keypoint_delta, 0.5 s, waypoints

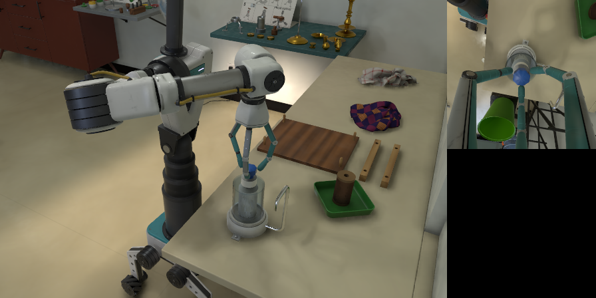R 72 607 830, 0 100 0, 71 0 -71, 42, tips 0 -28 199, 24 14 199, -24 14 200. Camera 806, 0 55 84, 100 0 0

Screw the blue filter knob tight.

R500500500482501466518501534t500500500i499500500m500500500
